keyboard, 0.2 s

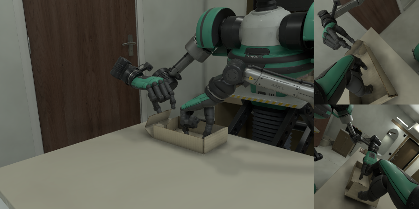R 25 242 880, 42 86 -29, 58 -50 -64, 36, tips 14 6 125, 15 71 125, 7 43 74, -10 40 66, -21 39 59. L 101 303 790, -12 99 -10, 72 1 -69, 32, tips 10 -15 124, 15 -79 125, 6 -44 73, -10 -41 64, -22 -39 58. Base. Camera 319, -1 25 97, 100 3 0

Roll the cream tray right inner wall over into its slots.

R> a7 f2 w7 k3 l3 x14 thumb 1 10 0 L> z9
